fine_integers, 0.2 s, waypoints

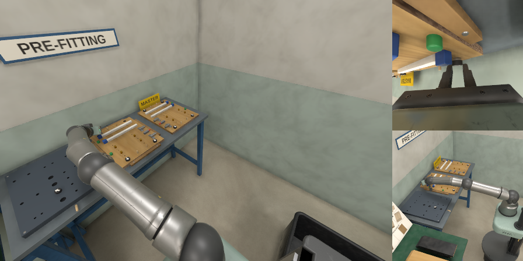R 913 -78 24, 67 -47 -57, 57 82 0, 22. Base. Camera -13 84 609, 49 -60 -63, -78 -63 0
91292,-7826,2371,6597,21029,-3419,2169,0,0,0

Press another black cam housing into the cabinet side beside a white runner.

91163,-7795,844,6623,20998,-3410,0,3,29,0
